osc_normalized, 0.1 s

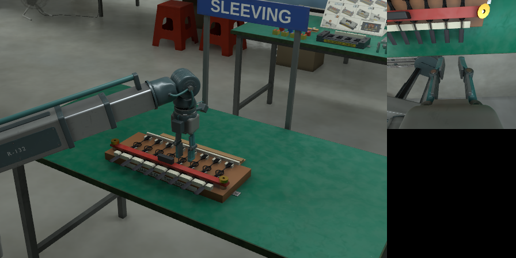R 695 -30 169, 0 0 -100, 54 -84 0, 30. Base. Camera 186 -1218 903, 37 81 -45, 91 -41 1

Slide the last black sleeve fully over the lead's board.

done
